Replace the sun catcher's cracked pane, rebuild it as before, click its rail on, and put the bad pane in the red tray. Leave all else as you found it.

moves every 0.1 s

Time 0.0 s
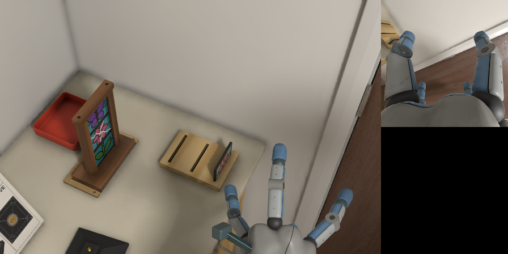C551 R541680368526514596594473479160t500407658i593500658m500593658r407500658e552628274

hold
R500497500
R500492500e500492500
R500487500e499486501
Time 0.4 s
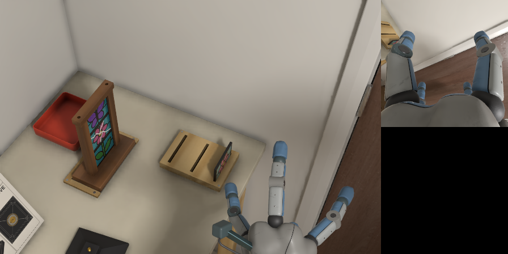C551 R541678368526514596594473479160t500407658i593500658m500593658r407500658e553627274

R500487500e498485501
Re499492500
R500498500
hold
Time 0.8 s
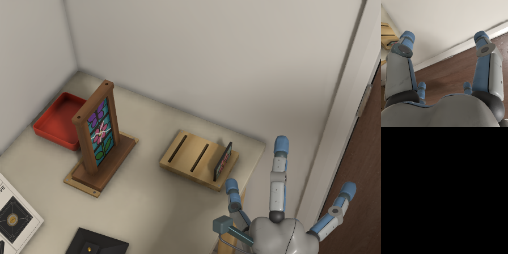C551 R541675368526514596594473479160t500407658i593500658m500593658r407500658e552623274

hold
hold
hold
B502500495
B507500484
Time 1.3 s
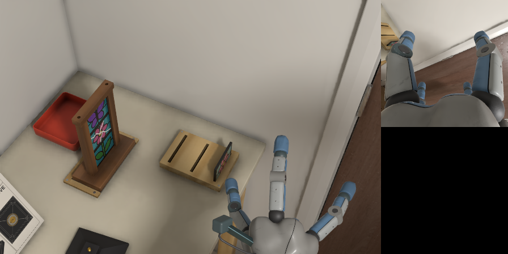C551 R541675369526514595594473478160t500407658i593500658m500593658r407500658e552623274

B512500471
R499500501 B516499460
B520499450
R501500501 B524499443
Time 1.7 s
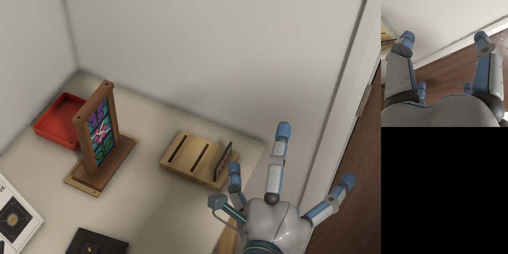C551 R542675376537514592591474467160t500407658i593500658m500593658r407500658e542623281

B528498436
B530498429
B531498427
B532498426
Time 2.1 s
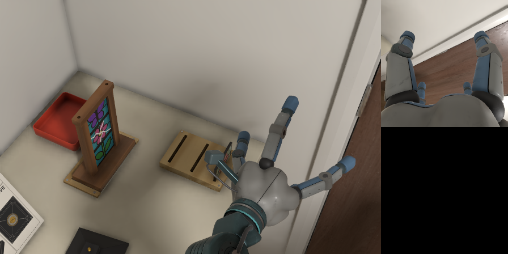C551 R546675389556514582582473449160t500407658i593500658m500593658r407500658e525623296

B532498426
B530498428
B529498432
R501500500 B527498439
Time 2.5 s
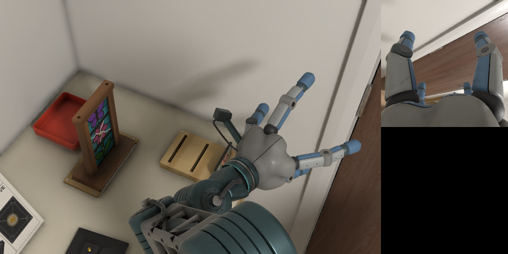C551 R553675401573514567568473432160t500407658i593500658m500593658r407500658e512623316

B523499447
B519499456
B515499465
B510499476
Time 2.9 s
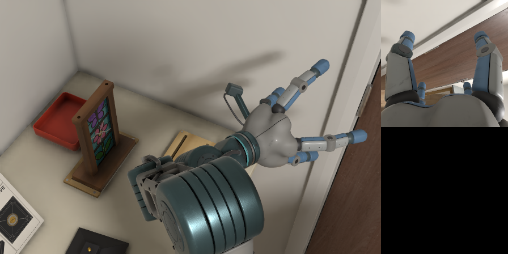C551 R559675408582514556557473423160t500407658i593500658m500593658r407500658e506623329

B505499489
R500500499
hold
hold
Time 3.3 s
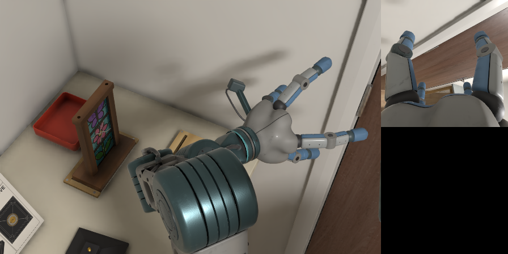C551 R559675409583514554556473422160t500407658i593500658m500593658r407500658e505623332

hold
B500500500
hold
R499502502498499500500
R497505504495498500500
R495508506492497499500
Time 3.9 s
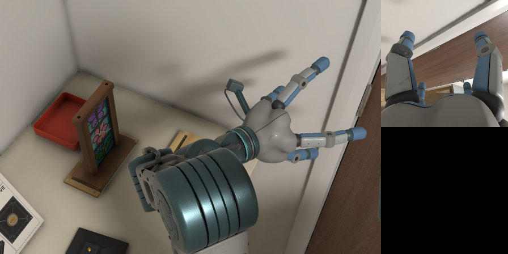C551 R559676410582516555557471423160t500407658i593500658m500593658r407500658e505623331

R492511508489495499500
R489515510486493499500
R486517512483491498500
R483519515480489497500
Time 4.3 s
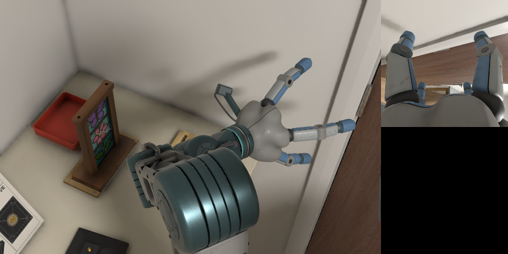C551 R554683414577526558563455436160t500407658i593500658m500593658r407500658e505623331

R479520517478486496500
R474521518477483496500
R470521519476480495500
R465520520476477493500
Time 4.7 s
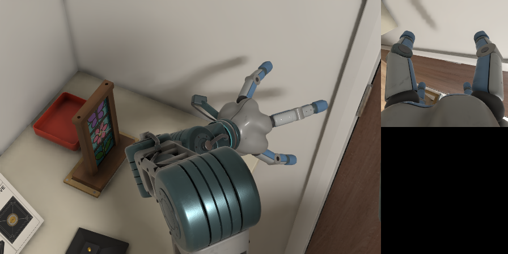C551 R543692422565541564570434471160t500407658i593500658m500593658r407500658e506622332

R461519520476473492500
R457517520477470491500
R453514519478467490500
R449513519479464489500
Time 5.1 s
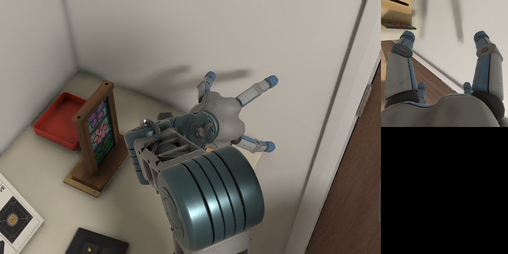C551 R525700431543557570560424525160t500407658i593500658m500593658r407500658e507622331

R446510518481461488500
R444506516483459487500
R443503513485457487500
R444500512488456487500
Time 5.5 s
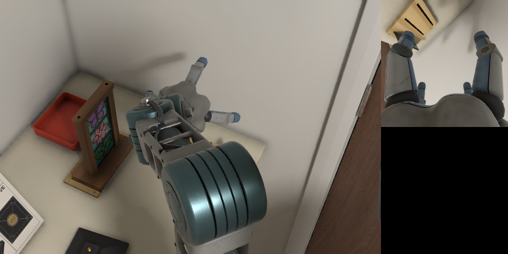C551 R500703438514570570516429568160t500407658i593500658m500593658r407500658e508622333

R446497510491455487500
R448494507493454487500
R452491504495453487500
R458489501497454488500
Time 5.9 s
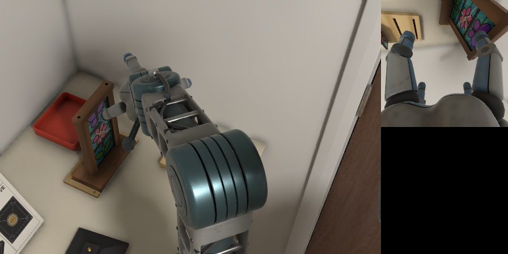C551 R477701440485578561455440566160t500407658i593500658m500593658r407500658e508622338

R466488499499455489500
R473487497501456490500
R481487496502458491500e510500521
R488488495502461492500e511500522
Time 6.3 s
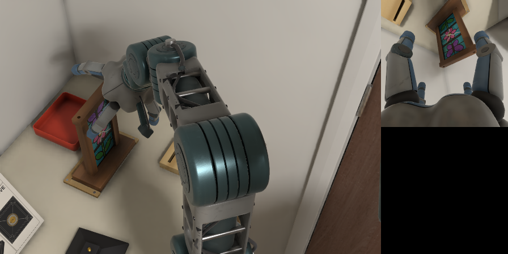C551 R464696439464582544416451522160t500407658i593500658m500593658r407500658e511622345

R495490496502465492500e510500521
R500491495502469493500
R504492495502474494500
R506494496501479495500
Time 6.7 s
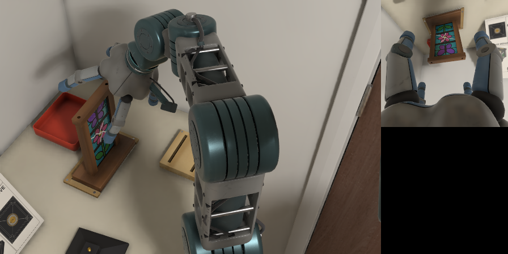C551 R463692436457585529410461480160t500407658i593500658m500593658r407500658e514622353

R505496497501485497500
R503498498501491498500
R502499499500496499500
hold
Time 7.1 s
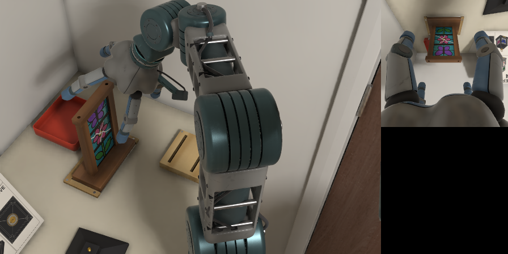C551 R465691435456587523413465465160t500407658i593500658m500593658r407500658e515622355

hold
R498501502499500498500t500504500i496500500m500496500r504500500
R495501503498500496500t500506502i491500503m500491503r509500503
R492502505497500494500t500504500i496500500m500496500r504500500
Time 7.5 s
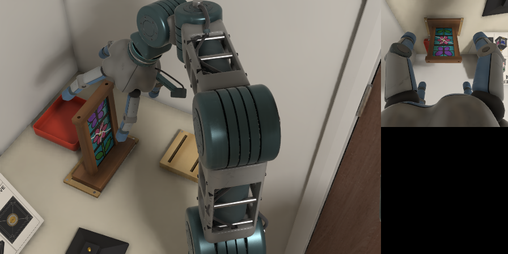C551 R464691436458588521412467466160t500410658i589500658m500589658r411500658e515622357

R491502505496500493500t500509499i491500499m500491499r509500499
R490502505496500492500t500509499i492500499m500492499r508500499
R490502505497499492500t500510499i491500499m500491499r509500499
R490503505497499493500t500511499i490500499m500490499r510500499
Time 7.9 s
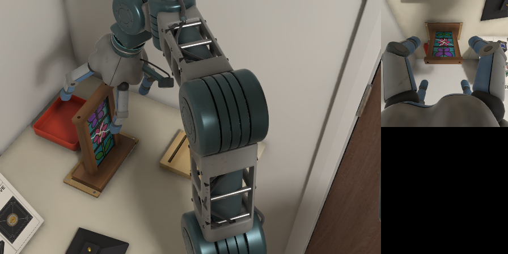C551 R460692438468593516409475467139t500421658i579500658m500579658r421500658e511623364

R491504505496500493500t500512500i490500500m500490500r510500500
R491504506496500492500t500513500i489500500m500489500r511500500
R490504505497500492500t500513500i488500500m500488500r512500500
R490505505497500493500t500512500i489500500m500489500r511500500
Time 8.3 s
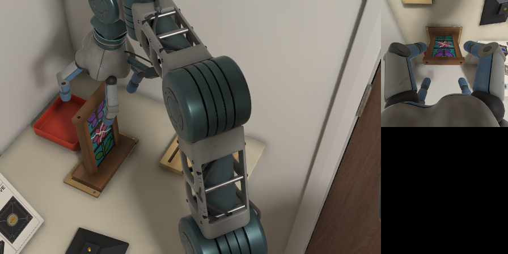C551 R457694440479597510407483468110t500437657i567500658m500567658r433500658e506625371

R491505504497500493500t500509500i489500500m500489500r511500500
R493506505496500492500t500511500i488500500m500488500r512500500
R492507504496499492500t500510500i488500500m500488500r512500500
R493508504497499492500t500512500i488500500m500488500r512500500
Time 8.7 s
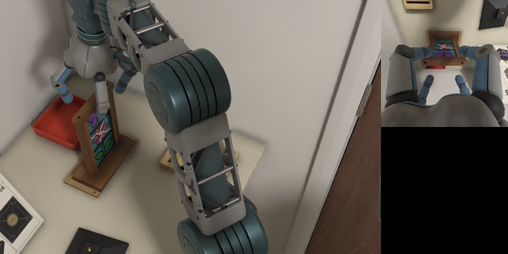C551 R454697441490599505406492468082t500451657i553500658m500553658r447500658e500629379

R494509504497500493500t500512500i488500500m500488500r512500500
R496510502497500494500t500505500i487500500m500487500r513500500
R498512501498500495500t500505500i494500500m500494500r506500500
R499512500i495500500m500495500r505500500
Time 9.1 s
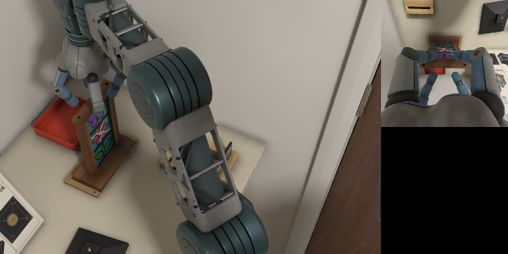C551 R452701442499600500405499468059t500461657i539500658m500539658r461500658e494633383

R499511499500500499500t500508498i490500497m500490497r510500497
R500507500t500501500i498500499m500498499r502500499
hold
Ri503500501m500503501r497500501
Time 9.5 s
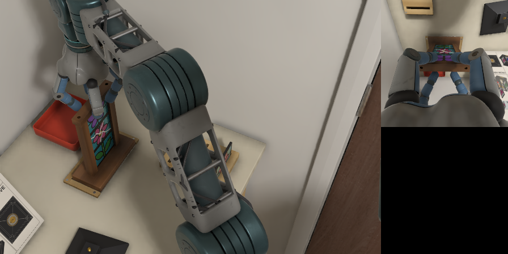C551 R452704442500600500405500468052t500464657i536500657m500536657r464500657e493634383

Rt500505501i496500501m500496501r504500501
Rt500511501i490500501m500490501r510500501
Rt500510500i489500500m500489500r511500500
Rt500507497i489500496m500489496r511500496
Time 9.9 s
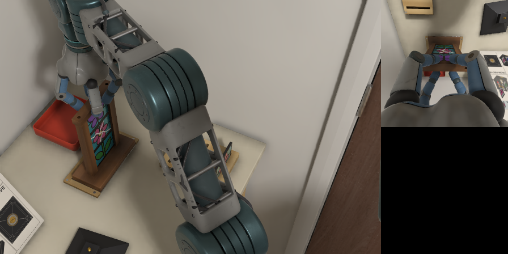C551 R452704442500600500405500468036t500473658i527500657m500529658r472500658e493633383

Rt500512493i481500490m500479490r520500490
Rt500512493i483500491
Rt500514494i481500491m500479490r520500491
R501498500t500514493i480500489m500477488r521500489
Rt500516493i477500488m500475487r524500488
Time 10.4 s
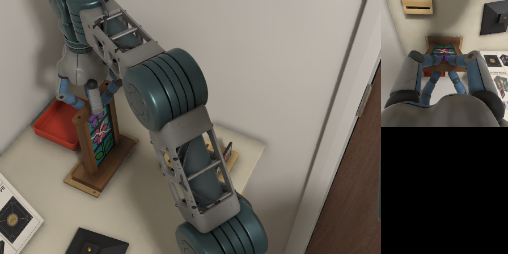C551 R452705442500600500405500468031t500475656i524500655m500526656r475500656e493634383

Rt500515493i479500489m500477488r522500489
Rt500514494
hold
hold
R500498500
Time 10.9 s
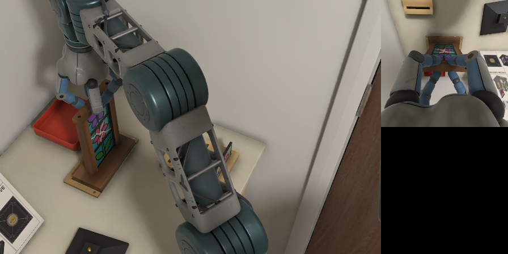C551 R452704442500600500405500468031t500476656i524500655m500526656r475500656e493633383

R500495500
R501492500
R501491500
R500490500
